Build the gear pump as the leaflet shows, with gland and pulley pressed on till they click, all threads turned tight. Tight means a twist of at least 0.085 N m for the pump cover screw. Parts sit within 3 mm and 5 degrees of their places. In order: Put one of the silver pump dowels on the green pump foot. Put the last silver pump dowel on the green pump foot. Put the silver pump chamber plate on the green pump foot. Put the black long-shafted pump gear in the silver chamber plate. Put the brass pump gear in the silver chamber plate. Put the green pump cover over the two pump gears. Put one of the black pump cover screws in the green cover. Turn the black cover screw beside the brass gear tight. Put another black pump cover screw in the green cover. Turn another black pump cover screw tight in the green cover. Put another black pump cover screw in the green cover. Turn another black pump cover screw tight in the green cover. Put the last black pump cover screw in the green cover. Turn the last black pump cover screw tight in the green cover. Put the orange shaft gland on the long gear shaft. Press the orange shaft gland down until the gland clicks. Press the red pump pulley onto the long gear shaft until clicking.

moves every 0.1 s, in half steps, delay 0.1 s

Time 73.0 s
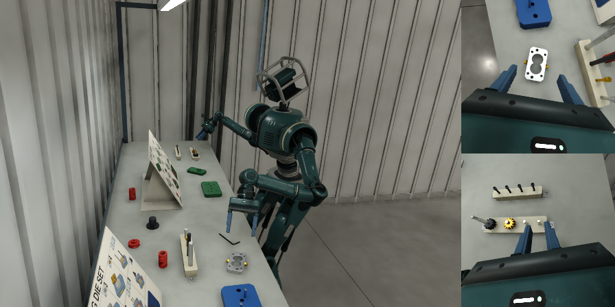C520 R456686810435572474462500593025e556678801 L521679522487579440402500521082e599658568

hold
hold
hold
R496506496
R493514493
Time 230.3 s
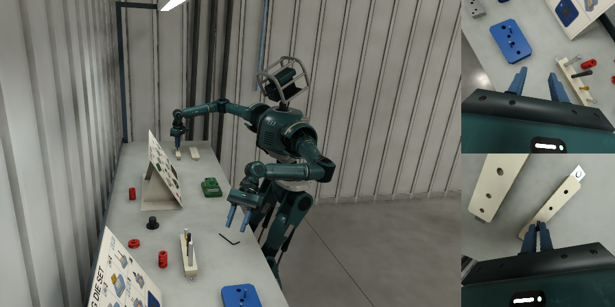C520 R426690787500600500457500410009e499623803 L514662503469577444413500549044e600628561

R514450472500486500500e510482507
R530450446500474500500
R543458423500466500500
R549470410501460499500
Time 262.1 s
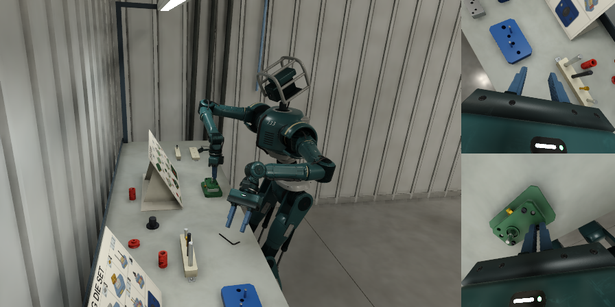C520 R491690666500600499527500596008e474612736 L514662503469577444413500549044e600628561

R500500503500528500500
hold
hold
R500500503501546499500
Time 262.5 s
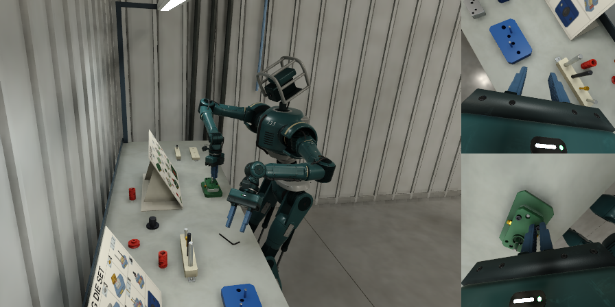C520 R491690666500600499555500584008e475611736 L514662503469577444413500549044e600628561

R500500503501586499500
R501500501501570499500
hold
hold
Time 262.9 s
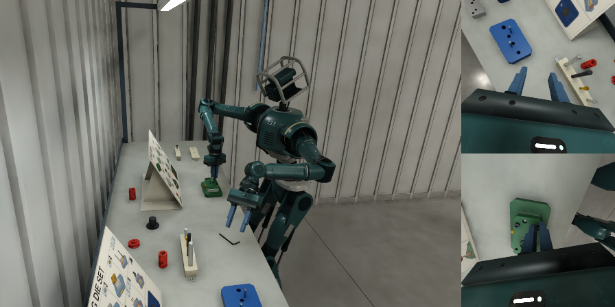C520 R491690666500600500584500554008e475611736 L514662503469577444413500549044e600628561

hold
hold
R501500501500500500500
R503500500
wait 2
R503500500500500500510
R503500500500500500505
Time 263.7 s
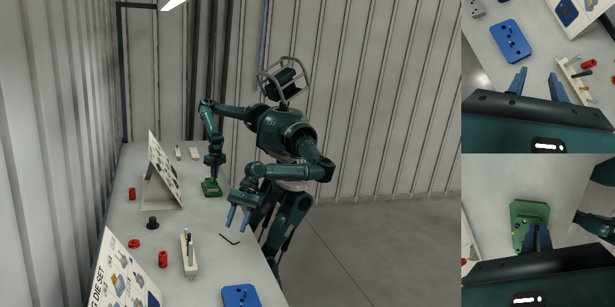C520 R491690666500600500584500554008e475611736 L514662503469577444413500549044e600628561

hold
hold
R500496500
R500492500
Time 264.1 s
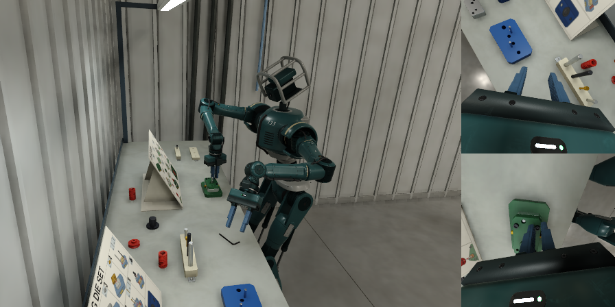C520 R491690666500600500584500554013e475611736 L514662503469577444413500549044e600628561

R500484500
R500474500
R492464515500490500500
R478456542500476500500
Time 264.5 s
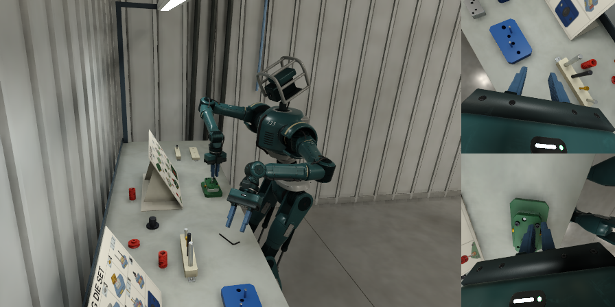C520 R491687666500600500584500554013e475609736 L514662503469577444413500549044e600628561

R465460566500466500500
R459472581500462500500
R456482587501460501500e511494596
R455488589501460501500e516500593
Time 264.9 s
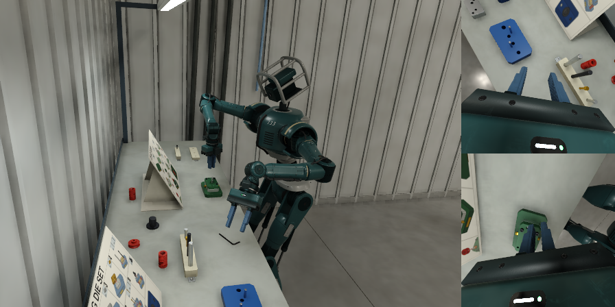C520 R484678681500600499568500573013e476606756 L514662503469577444413500549044e600628561

R455490589500460500509e522504592
R454492590500460500500
R454494590500462500500
R454494590501460501500
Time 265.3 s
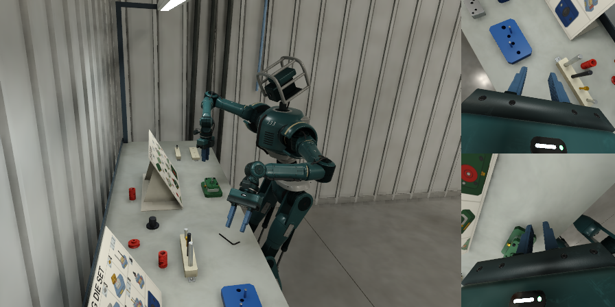C520 R474676699500600499544501590022e481608776 L514662503469577444413500549044e600628561

R454494587501460501500
R454494587501460501500
R452496589501460501500
R452496589501460501500
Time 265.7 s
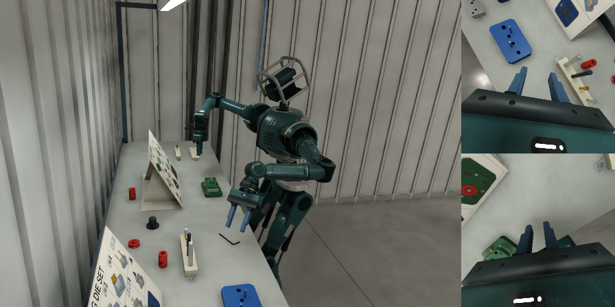C520 R465675718500600500517500599022e490612791 L514662503469577444413500549044e600628561

R454498590501460501500
R454500590501460501500e538512542
R454502590501460501500e537510539
R452500589500460500500
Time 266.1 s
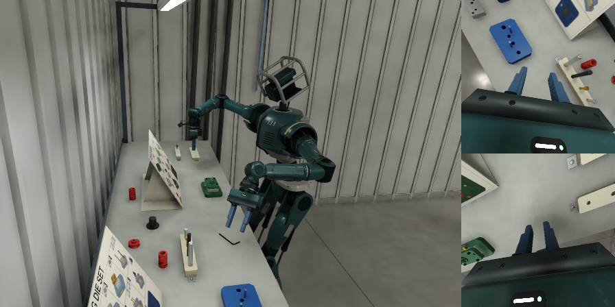C520 R455675737500600500488500599022e498615801 L514662503469577444413500549044e600628561

R452502589500460500500
R454504590501460501500
R454504590501460501500
R454506590501460501500
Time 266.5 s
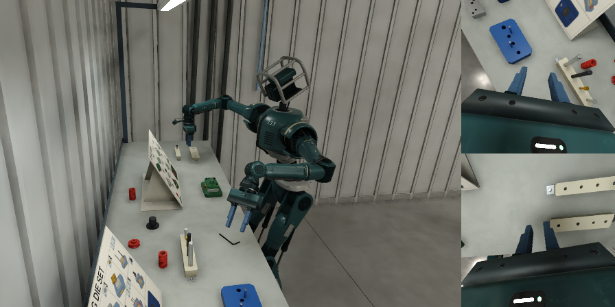C520 R445675756500600499461501592022e503618806 L514662503469577444413500549044e600628561

R452506592501458501500
R454508590501458501500
R454508590501460501500
R454510590501460501500
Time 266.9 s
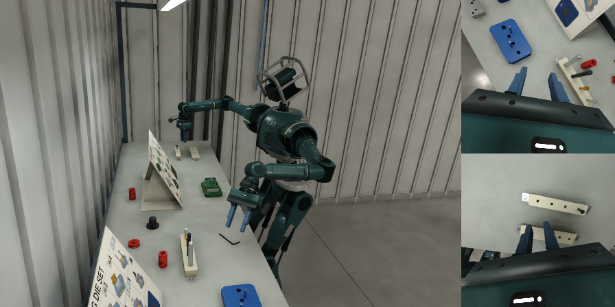C520 R436677775500600499436501577022e504620807 L514662503469577444413500549044e600628561

R454514587501460501500e482494487
R456522582503462500500
R467524564503468500500
R479528541501478501500
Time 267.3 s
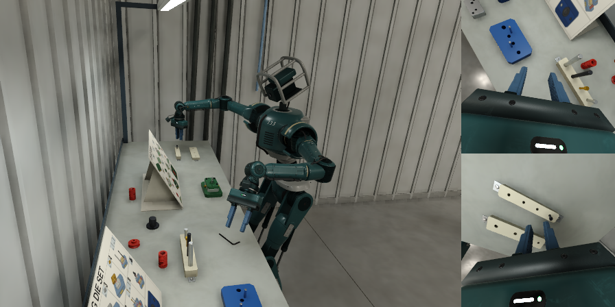C520 R427680791500600499419500559022e501619804 L514662503469577444413500549044e600628561

R490520518500462500500
R496510504500426500500
R500502500500396500500
R500500500501386501500
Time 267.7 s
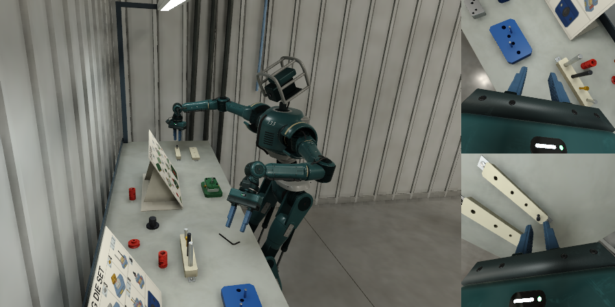C520 R425684796500600500402500521022e499621803 L514662503469577444413500549044e600628561

R500500500501384501500
R500500500500384500500e499496499
R500500500501408499500
R499498499500454500500
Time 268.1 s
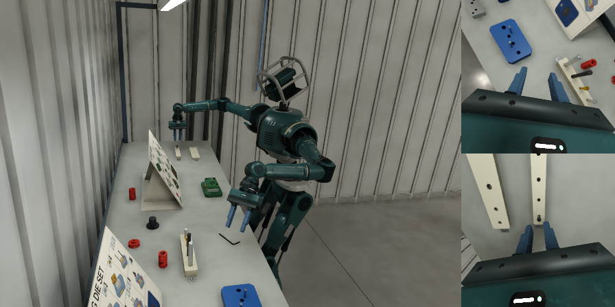C520 R425684797500600500414500450022e499621803 L514662503469577444413500549044e600628561

hold
hold
hold
R500512500
